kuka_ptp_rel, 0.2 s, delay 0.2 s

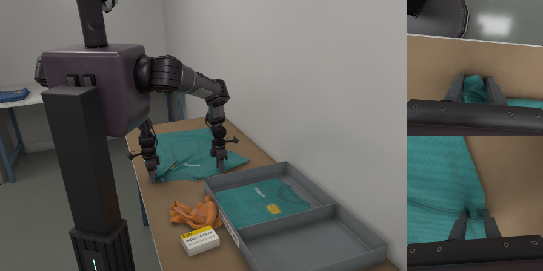R joints 65 19 -116 40 -49 7 -7, 550 -246 814, 0 0 -100, -80 -60 0, 28. L joints 60 16 -112 77 -54 -22 96, 377 51 813, 0 -1 -100, 80 59 0, 40. Torso joints 910. Base. Camera -848 -671 1645, 86 31 -40, 32 -95 -5

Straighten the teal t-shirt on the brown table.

R: PTP_REL {A1 -0.01, A2 -0.06, A3 -0.01, A4 -0.10, A5 -0.02, A6 0.04, A7 -0.01}
R: GRIP(20.3)
L: PTP_REL {A1 -0.09, A2 -0.04, A3 -0.04, A4 -0.13, A5 0.10, A6 0.02, A7 -0.09}
L: GRIP(30.0)
